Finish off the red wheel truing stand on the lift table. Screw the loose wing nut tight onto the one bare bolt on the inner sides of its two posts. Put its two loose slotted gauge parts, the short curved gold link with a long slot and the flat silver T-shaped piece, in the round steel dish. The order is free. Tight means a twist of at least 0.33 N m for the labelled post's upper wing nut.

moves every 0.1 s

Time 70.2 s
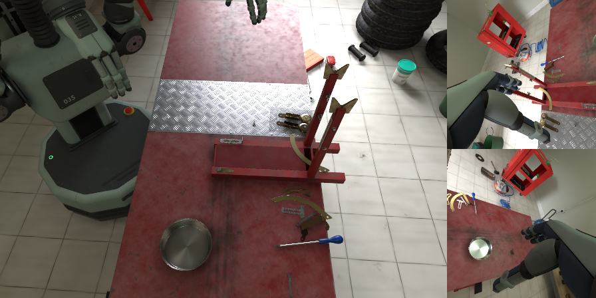C556 R447602364500600500567500426081t513490603i518589604m503590605r489590602e374589400 L510615432501600500433500575080t513510603i518411604m503411605r489410602e435584457

R499499500 L499499500
Lm500501500
R499500500 Li498500500m500516499r500509501
Li497500500m500537488r500536496
Li496500500m501547468r502553473
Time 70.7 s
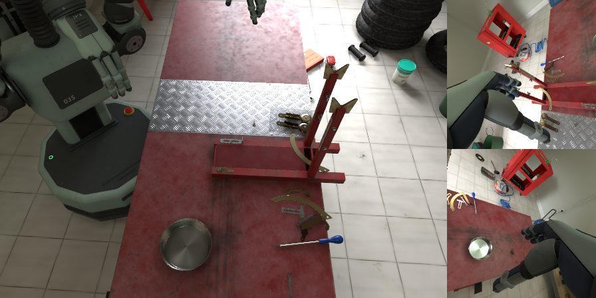C556 R448602364500600500567500426081t513490603i518589604m503590605r489590602e374589400 L510615432500600500433500575073t513510603i515411604m503439599r489435601e435584457

Li497500500m502535463r502543457
Lm501515474r502520463
hold
Lm500501495r500501494
Lm500500496r500499495
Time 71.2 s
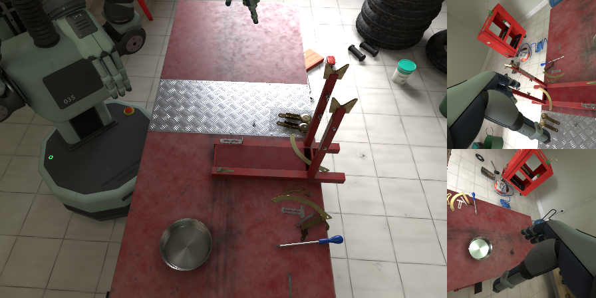C556 R448602364500600500567500426081t513490603i518589604m503590605r489590602e374589400 L510615432500600500433500575061t513511603i513411604m505464566r491467559e435584457

L500508501498498500500t500497501i500503501
L502523503496495502500t500493501i500507501
L504538504494492503500t500490501i500510501
L506548505492490504500t500489500i500510500
L506554506491489504500t500489500i500510500
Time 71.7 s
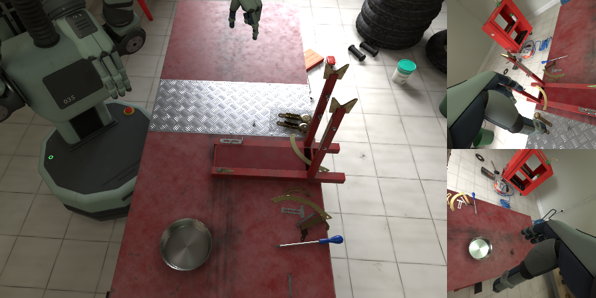C556 R447602364500600500567500426081t513490603i518589604m503590605r489590602e374589400 L512632434496599490425504566043t513499604i513423605m505463563r491466555e434585451

L507556506491489504500t500489500i500510500
L507555506491489504500t500489500i500510500
L507556506491489504500t500489500i500511500e525509492
L506555507491489504500t500490500i500511500
L506555506491489504500t500492500i500510500
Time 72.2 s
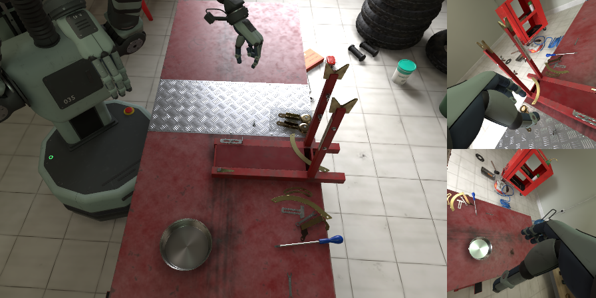C556 R448602364500600500567500426081t513490603i518589604m503590605r489590602e374590400 L517662437492596472413507549018t513483605i513440605m505463563r491466555e444589447

L507556506491488505500t500496500i499504500
L507555506491488505500t500497500i499503500
L507556506491488504500t500500499
L506555506491489504500t500492498i501509498m500500499r500500499e545527512
L506556506491489504500t500499500i500501500m501500500r501500500
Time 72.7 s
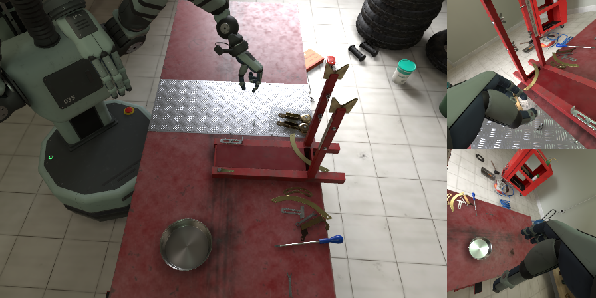C556 R448602364500600500567500426081t513490603i518589604m503590605r489590602e374589400 L521691439491589455404505529008t513476604i513447605m505463562r491466555e465599452

L507555506491489504500t500497500i500504499
L507555506491489504500t500491498i501509497m500500498r500500498
L506555507491489504500t500500501i500499500m499500500r499500500
L505547506492490503500i499494502r500500501
L504535504494492502500i499492502m500500501
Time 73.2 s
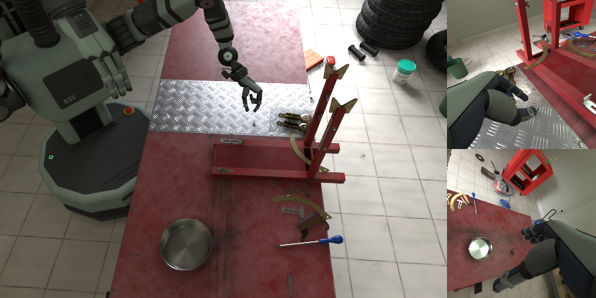C556 R448602364500600500567500426081t513490603i518589604m503590605r489590602e374589400 L525718442495580440400501510008t513475605i513446605m505463562r492466555e486619464

L502520502497495501500r500500501
Lt500501500i500499500
L500500500
L499499500500500500500
hold
L503507500
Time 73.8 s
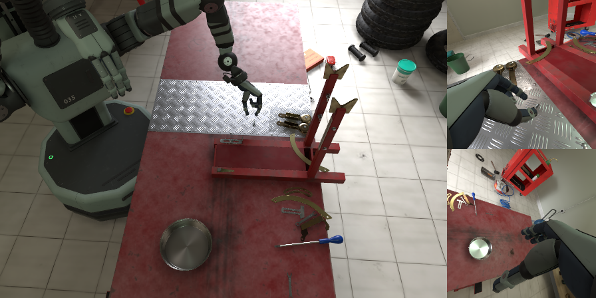C556 R448602364500600500567500426081t513490603i518589604m503590605r489590602e374589400 L525722442496579439400501507010t513477605i513445605m505463562r491466556e488624466

L510518499500500501500
L511520499e509521499
L506510499
hold
hold
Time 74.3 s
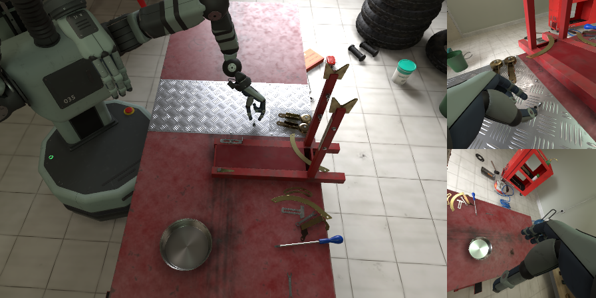C556 R448602364500600500567500426081t513490603i518589604m503590605r489590602e374589400 L529728441495579439400499507010t513477605i513445605m505463562r491466556e491630466

hold
hold
hold
L499498500
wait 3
L499500500
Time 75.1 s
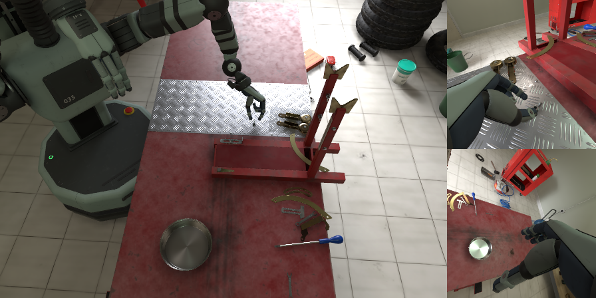C556 R448602364500600500567500426081t513490603i518589604m503590605r489590602e374589400 L529728441495579439400500507010t513477605i513445605m505463562r491466556e491630466

L499502500
L499504500
L499504500
L499504500
L499504500
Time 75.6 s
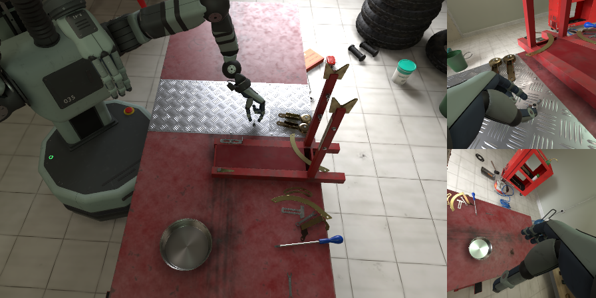C556 R448602364500600500567500426081t513490603i518589604m503590605r489590602e374589400 L528730441495579439400500507010t513477605i513445605m505463562r491466556e492632467

L500504500
L500504501
L499504501
L499504500
L499504500
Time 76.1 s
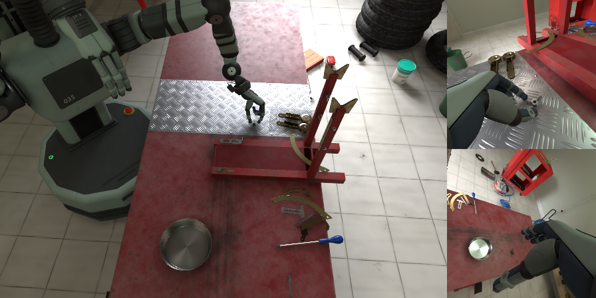C556 R447602364500600500567500426081t513490603i518589604m503590605r489590602e374589400 L529732441496579438400500507010t513477605i513445605m505463562r491466556e492634467

L499499500
hold
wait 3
Lt499501500i499499500
Lt499497500i500502500
L500498500t499494500i500505500
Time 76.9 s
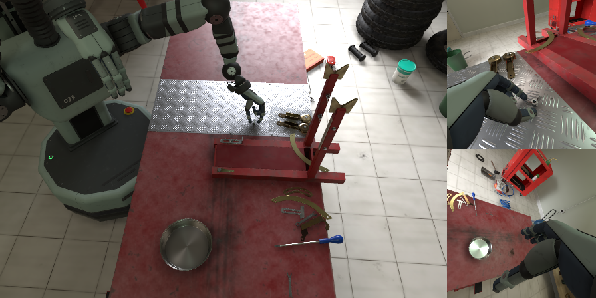C556 R448602364500600500567500426081t513490603i518589604m503590605r489590602e374589400 L529732441495579439400499507009t513476605i513445605m505463562r491466556e492634467

hold
Lt500494500i501505500
L500499499t500495500i500505500
Lt500495500i500505500
L500499500t500494500i501505500
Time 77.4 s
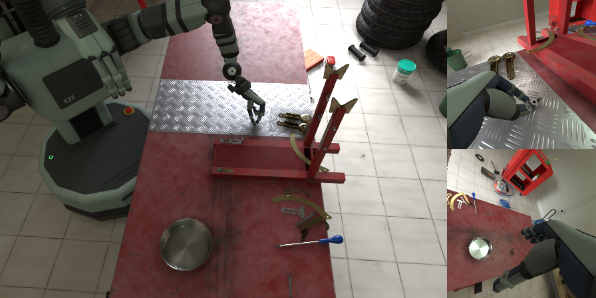C556 R448602364500600500567500426081t513490603i518589604m503590605r489590602e374589400 L529732441495579439400499507000t513467605i513453606m505463562r491466556e492634467

Li501506500
Lt500496498i501505498
Lt500492496i501509496m500500498r500500498
Lt501490496m500500497
Li501504497r500500497
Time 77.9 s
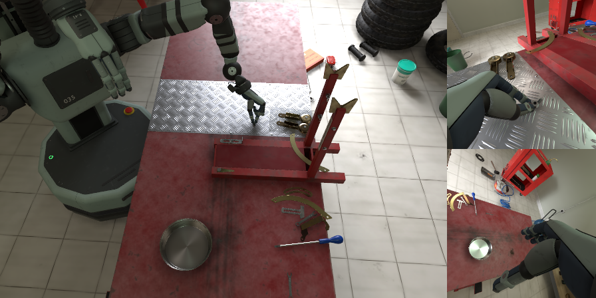C556 R448602364500600500567500426081t513490603i518589604m503590605r489590602e374589400 L529732441495579439400499507000t512468605i514458605m505463560r491466554e492634467

Lt501494498i500500499m500500497
L499496500t501493498r500500498
L499487499498499501500t501495498i501504498m500500497r500500498
L499478498496497503500
L500477496493494506500t501496499i501506498r500499498
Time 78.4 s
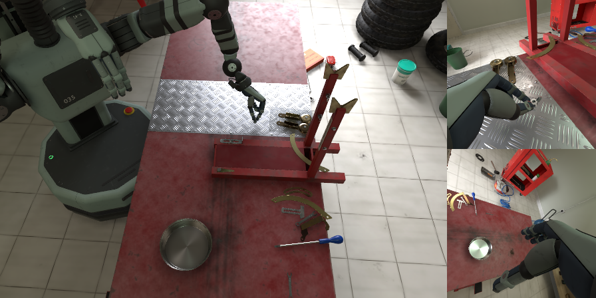C556 R448602364500600500567500426081t513490603i518589604m503590605r489590602e374589400 L529726441495576436400497504000t513465604i514454605m505463556r492466551e491630467

L501480493490492509500
L501479489489490511500
L501477486489490511500
L502476484489490511500
L502477484488490511500
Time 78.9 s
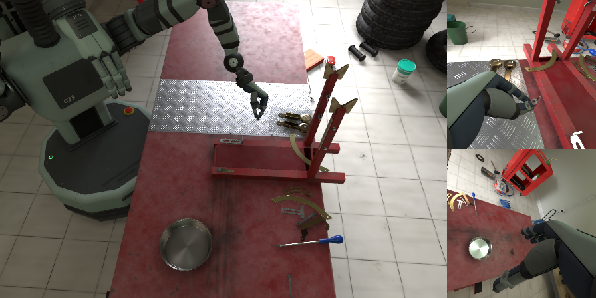C556 R448602364500600500567500426081t513490603i518589604m503590605r489590602e374589400 L530715434494561421403477489000t513466605i514455605m505463556r491465550e487621466

L502479484488489511500
L501481485489490511500
L502482485489490511500
L503482486489490511500
L503482486488490511500
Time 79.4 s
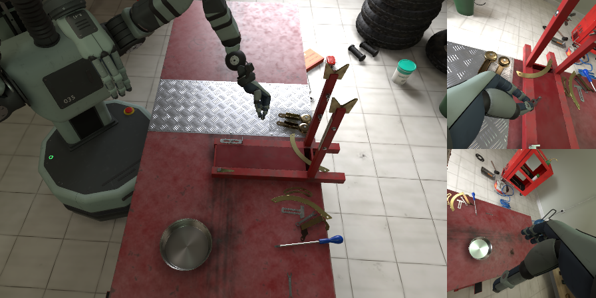C556 R448602364500600500567500426081t513490603i518589604m503590605r489590602e374589400 L532705426499543410413455479000t513466605i514455605m505463556r491465550e483614466

L503483486488489511500
L504483485489489511500
L505482485489490511500
L505483485489490510500
L506483485488490511500
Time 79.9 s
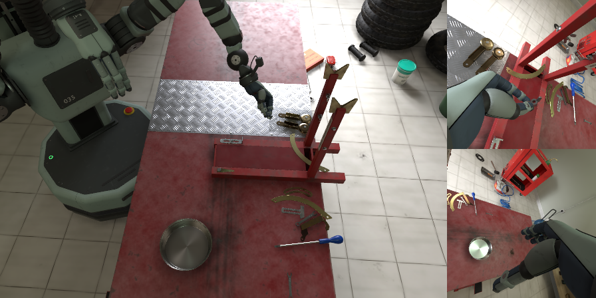C556 R448602364500600500567500426081t513490603i518589604m503590605r489590602e374589400 L534696418510524403429434476000t513466605i514455605m505463556r491465550e480610466

L507482484488490511500
L507481484489489511500
L506481483489489511500
L507481482489490511500
L508481482489490511500
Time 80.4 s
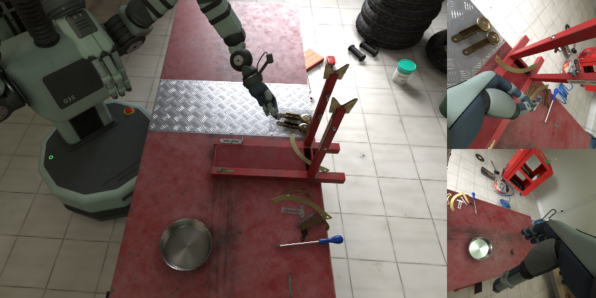C556 R448602364500600500567500426081t513490603i518589604m503590605r489590602e374589400 L539686409525507403448417480000t513466605i514455605m505463556r491465550e477606466

L508479481489489511500
L510477480488489511500i500504499e495495493
L513477480488490511500
L515480482489490511500
L518482485489489511500
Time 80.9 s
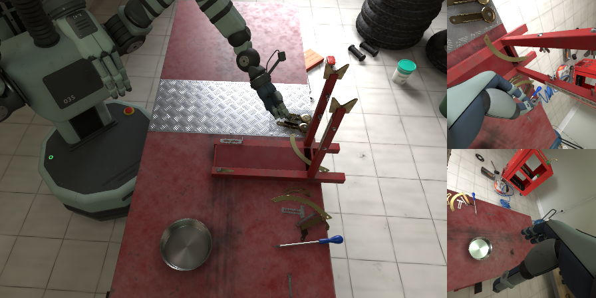C556 R448602364500600500567500426081t513490603i518589604m503590605r489590602e374589400 L546675399542495410469405491000t513466604i514454606m505463556r491465550e474604464

L522483488489489510500
L524485490489490510500
L523487492492492508500
L518490494494495505500
L509494497
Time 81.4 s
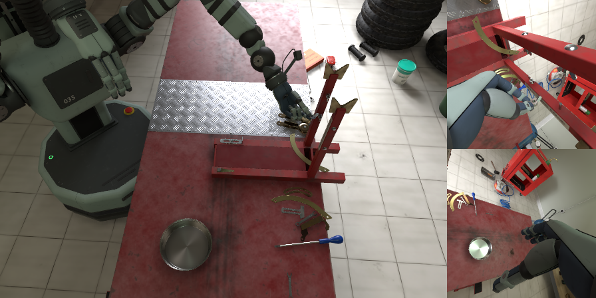C556 R448602364500600500567500426081t513490603i518589604m503590605r489590602e374589400 L558669395555489418484401503000t513466604i514454606m505463556r491465550e477607464

L502497499499499501500
L499498500
hold
hold
L505495499502501497500
L510490497504501494500
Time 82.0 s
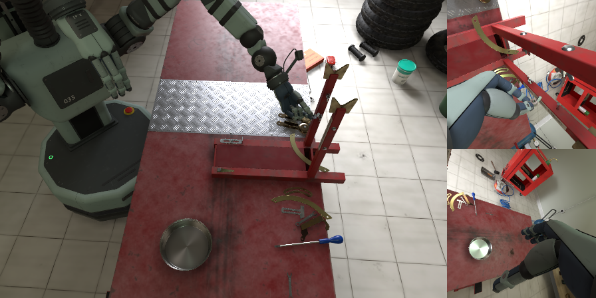C556 R448602364500600500567500426081t513490603i518589604m503590605r489590602e374589400 L559668395556489418483401502000t513466604i514454606m505463556r491465550e478608463

L513487496505501493500
L511488496505501494500
L507491498503501496500
hold
hold
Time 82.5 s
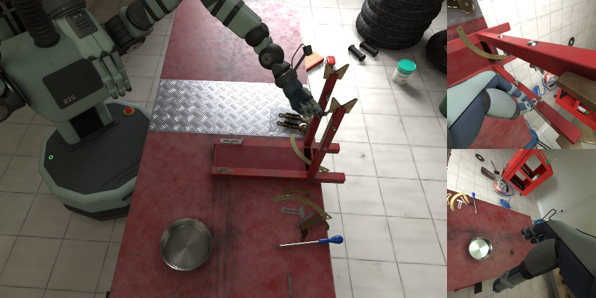C556 R448602364500600500567500426081t513490603i518589604m503590605r489590602e374589400 L564664393553489416475403496000t513466604i514454606m505463556r491465550e478608460

hold
L506499497
L512499494
L510499495
hold
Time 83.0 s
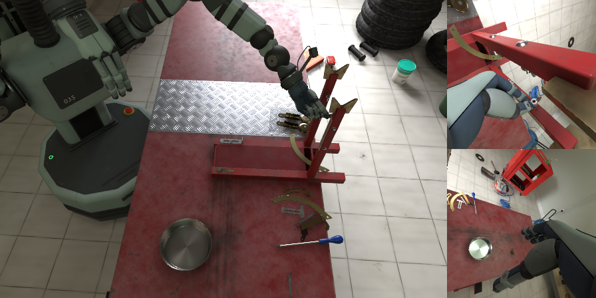C556 R448602364500600500567500426081t513490603i518589604m503590605r489590602e374589400 L567664391553490416475403496000t513466604i514454606m505463556r491465550e480611459

hold
hold
L499499500
L500500499
L500500497
L500501496500499500500
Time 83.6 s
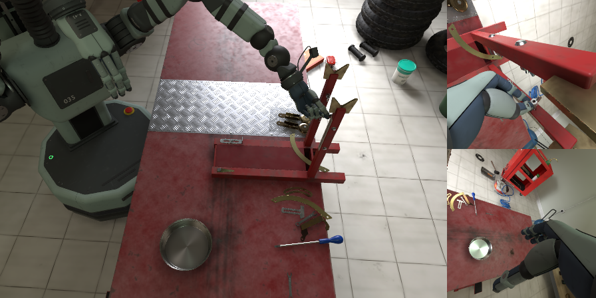C556 R448602364500600500567500426081t513490603i518589604m503590605r489590602e374589400 L568664391553489416475403496000t513466604i514454606m505463556r491465550e480611458

L500501496
L500500498
hold
hold
L499499499
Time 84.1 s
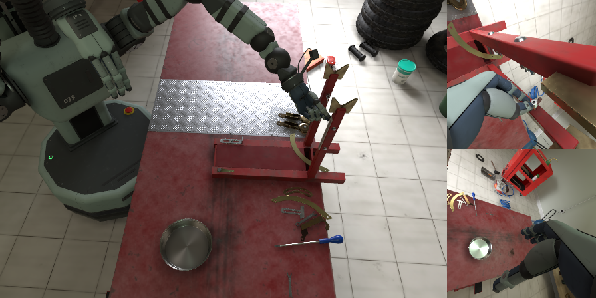C556 R448602364500600500567500426081t513490603i518589604m503590605r489590602e374589400 L568665390554489416475403496000t513466604i514454606m505463556r491465550e480612457

L499498498501501500500
L499498496
L499498496
L499499496
L499499496
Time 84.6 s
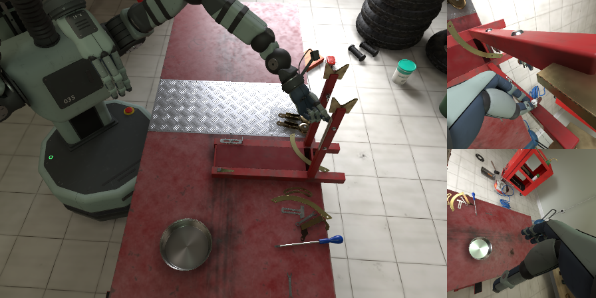C556 R448602364500600500567500426081t513490603i518589604m503590605r489590602e374589400 L568665388553490416475403495000t512466604i514454606m505463556r491465550e480612456

L499499496
L499499496t502495498i501506498
L499499500t502494498i501507497
Lm500499499r500499499
Lt502493498m500499498
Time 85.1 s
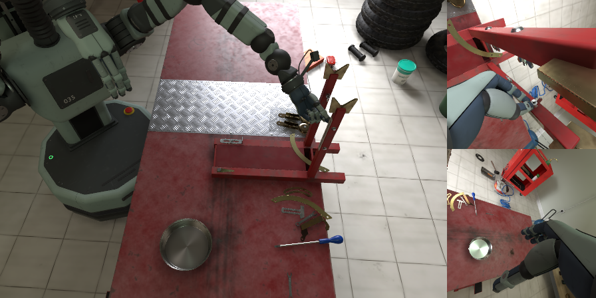C556 R448602364500600500567500426081t513490603i518589604m503590605r489590602e374589400 L568665387553490416475403495000t513466604i514455605m505463556r491465549e480612456

hold
Lr500500499
hold
Lt501496499i500505499
Lt500499500i500501500
Lt500501500i500499500r500500501
hold
Lt500501500
Li500499500
Lt500504500i499496500
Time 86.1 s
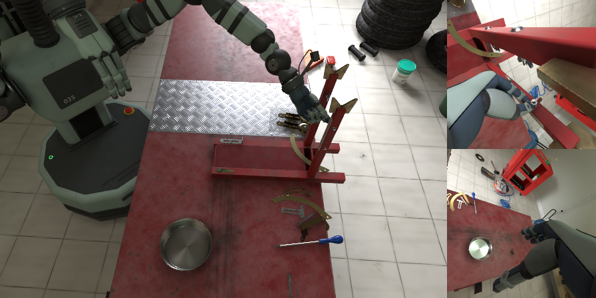C556 R448602364500600500567500426081t513490603i518589604m503590605r489590602e374589400 L568665387553490416475403495000t512467605i514453605m505462554r491464549e480612456

Lt501510500i499492500m500500502r500501502
Lt501514499i499489500m500499503r500501504
Lt500513500i499488500m500501505r500501504
Lt500511500i500488500m500500503r500501504
Lt500510500i500488500m500500502
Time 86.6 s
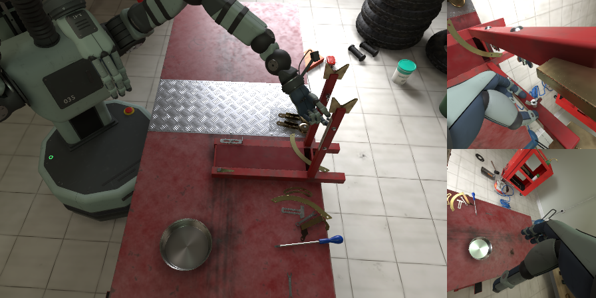C556 R448602364500600500567500426081t513490603i518589604m503590605r489590602e374589400 L568665387553490416475403495019t513483604i512439605m505463559r492466553e480612456

Lt500511500i500489500m500500502
Lt500511500i500489500m500501503r500500501
Lt500512500i500489500m500501503
Lt500512500i500489500
Lt500511500i500489499
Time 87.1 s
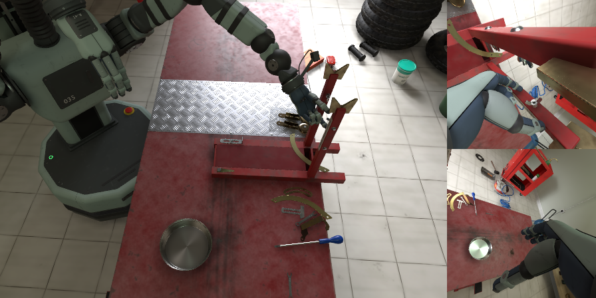C556 R448602364500600500567500426081t513490603i518589604m503590605r489590602e374589400 L568665387553490416475403495045t513500605i512420606m505464562r492466555e480612456

Lt500511498i500491498
Lt500507499
hold
hold
hold
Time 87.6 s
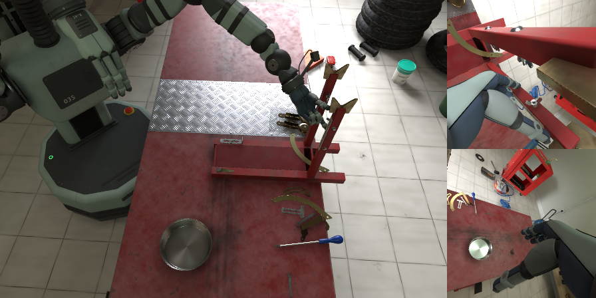C556 R448602364500600500567500426081t513490603i518589604m503590605r489590602e374589400 L568665387553490416475403495060t513511603i512413605m505464562r492466555e480612456

hold
hold
hold
hold
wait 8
L498498503500500499500
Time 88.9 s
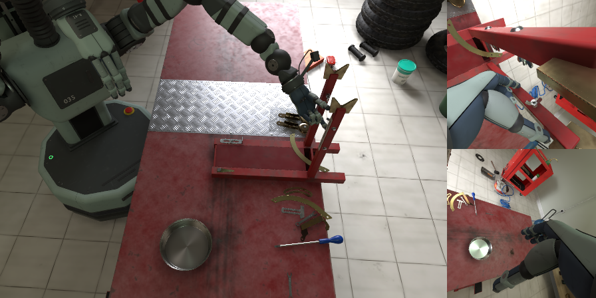C556 R448602364500600500567500426081t513490603i518589604m503590605r489590602e374589400 L568665387553490416475403495060t513511603i512413604m505464562r492466555e480612456

L492498510501501497500
L485496515503502494500
L479490512506504489500
L478485507509505485500
L480484503510506483500
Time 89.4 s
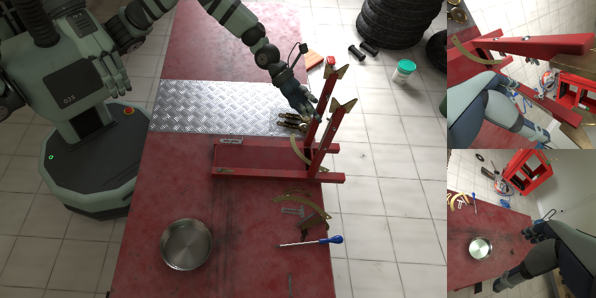C556 R448602364500600500567500426081t513490603i518589604m503590605r489590602e374589400 L560661393548490413461409489060t513511603i512412604m505464562r492466555e474605459

L484486502509506483500
L487487501509506483500
L489488500510506483500
L490489499510506483500
L492491498509506483500e493497489
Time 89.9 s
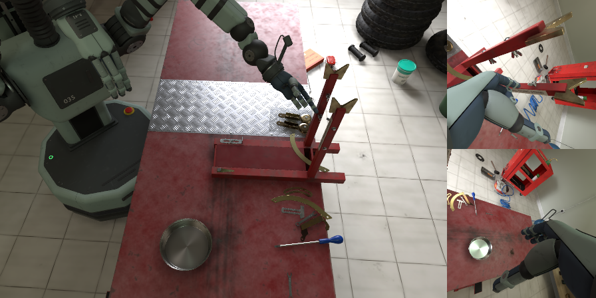C556 R448602364500600500567500426081t513490603i518589604m503590605r489590602e374589400 L553656393535493407434428481060t513511603i512412604m505464562r492466555e468600456

L496493498509505483500
L500495497510505483500
L505497496510506483500
L508500496509506483500
L512503495509506483500
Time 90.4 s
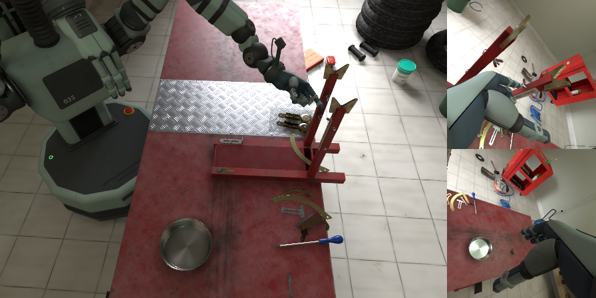C556 R448602364500600500567500426081t513490603i518589604m503590605r489590602e374589400 L554654391524500403413455478060t513511603i512412604m505464562r492466555e469601451

L513503495509505485500
L511502496507504488500
L507501497504503491500
hold
L500500500501500499500
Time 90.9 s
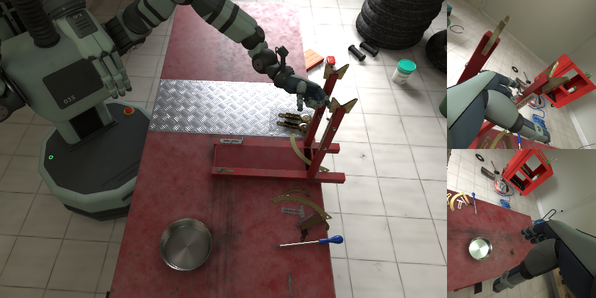C556 R448602364500600500567500426081t513490603i518589604m503590605r489590602e374589400 L559656389518506402405475481060t513511603i512412604m505464562r492466555e473607448

hold
hold
hold
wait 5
L497500492
L495501485
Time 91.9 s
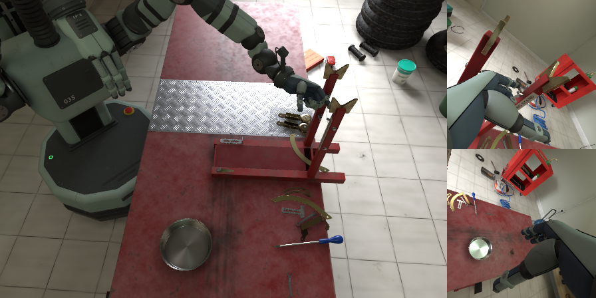C556 R448602364500600500567500426081t513490603i518589604m503590605r489590602e374589400 L559656388519507402405475480060t513511603i512412604m505464562r492466555e473607447

L491502488
L487503496
L488507500
L491511500
L498514500e505508493
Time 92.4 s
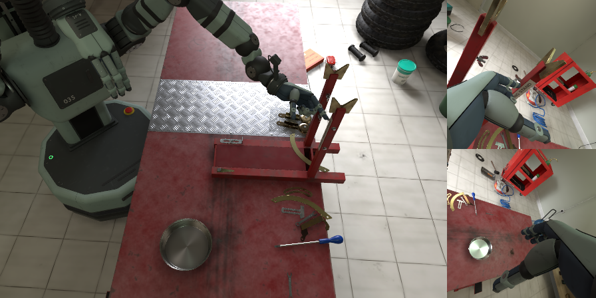C556 R447602364500600500567500426081t513490603i518589604m503590605r489590602e374589400 L554660385519507402405475480060t513511603i512412604m505464562r492466555e472607445

L503513500
L508511500
L512508500
L516502500
L517497499
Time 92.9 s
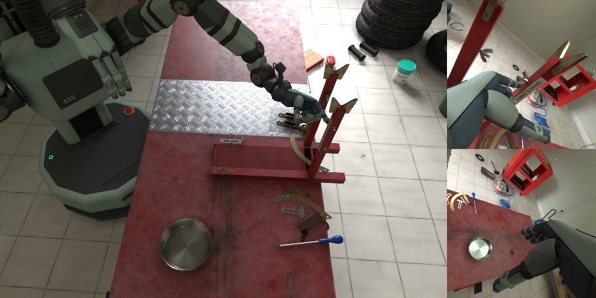C556 R448602364500600500567500426081t513490603i518589604m503590605r489590602e374589400 L559665384518507402405475480060t513511603i512412604m505464562r492466555e476612443

L512489500
L506484500
L498481500
L491483500
L487485500
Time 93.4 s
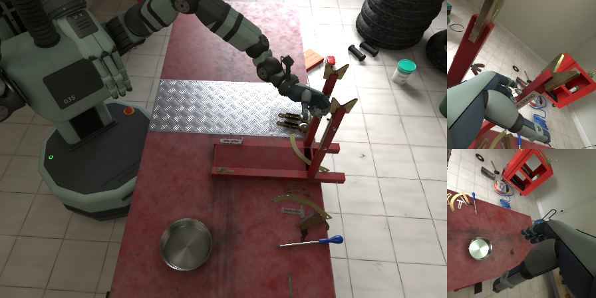C556 R448602364500600500567500426081t513490603i518589604m503590605r489590602e374589400 L562659385519507402405474480061t513511603i511410603m505464562r492466555e475610445

L485489500i503501501
L483496499
L483502499
L487509500500500500500i499503501
L492513501
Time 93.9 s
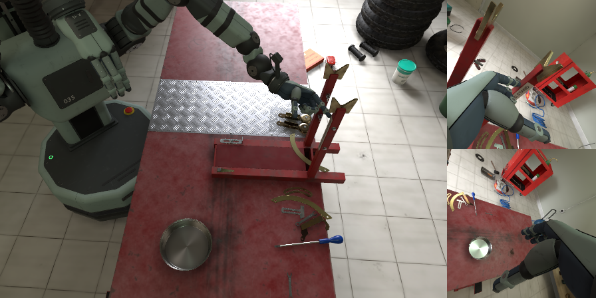C556 R447602364500600500567500426081t513490603i518589604m503590605r489590602e374589400 L555658385519506402405475480061t513511603i515410604m505464562r492466555e471606445

L497515501
L503515501
L509512500i498499500
L512508500
L515503499
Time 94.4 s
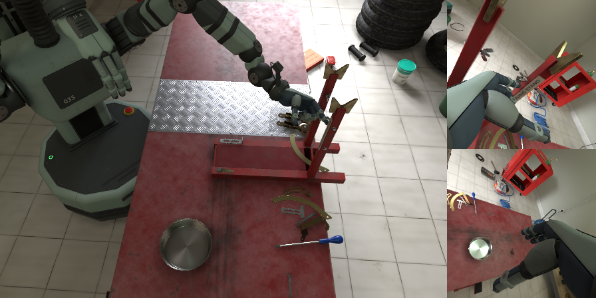C556 R448602364500600500567500426081t513490603i518589604m503590605r489590602e374589400 L558665385519507402405475480060t513511603i513413604m505464562r492466555e476611444

L517497499i500498499e508511497
L513489500
L506483500
L498481501
L492481500
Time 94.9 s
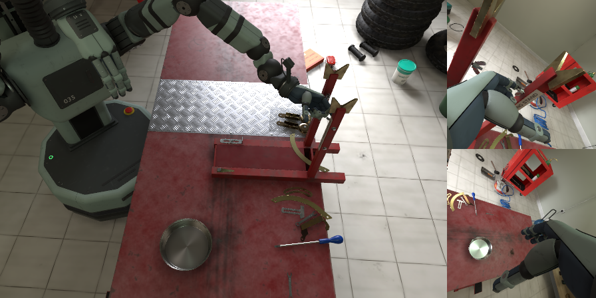C556 R448602364500600500567500426081t513490603i518589604m503590605r489590602e374589400 L563661385519507402405474480059t513511603i511414604m505464562r492466555e476611444

L487485500i503496499
L484489500
L483495499i504500500
L484502499
L488510500
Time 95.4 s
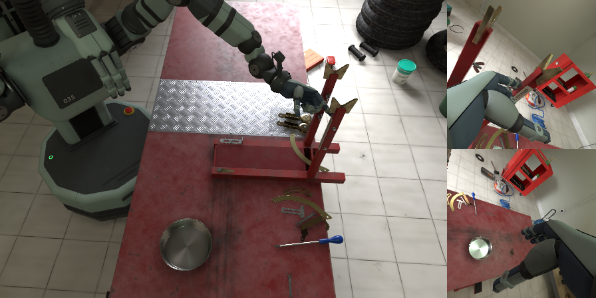C556 R447602364500600500567500426081t513490603i518589604m503590605r489590602e374589400 L556657385519507402405475480060t513511603i515412604m505464562r492466555e472606445

L492513501i499498499
L497514500i498498499
L503513500
L508511500
L512508500
